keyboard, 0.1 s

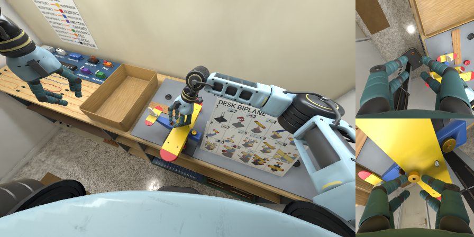R -6 479 291, -33 92 -19, 50 0 -86, 26, tips 18 -21 131, 19 21 131, -19 18 130, -19 -19 130. L -330 277 263, 0 100 0, 66 0 75, 26, tips 19 21 131, 19 -21 131, -19 -21 131, -19 21 131. Base. Head 5 57. Camera 693, 0 84 54, 100 0 0

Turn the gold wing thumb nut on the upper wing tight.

R> d3 s2 q12
